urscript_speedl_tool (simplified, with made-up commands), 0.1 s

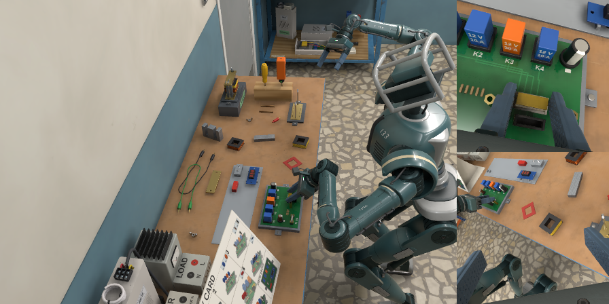R 318 1055 1663, -55 62 -57, -47 34 82, 110. L 101 1317 1173, -64 76 14, 21 0 98, 38. Base. Camera 1357, -7 67 74, 99 11 0

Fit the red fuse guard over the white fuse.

right: speedl(in_tool([0.000, 0.000, 0.000, 0.00, 0.00, 0.00]), a=5)
right: rq_move(0)
left: speedl(in_tool([0.074, 0.004, -0.063, 0.00, 0.00, 0.00]), a=5)
left: rq_move(168)
set_base([0.000, 0.000, 0.00])
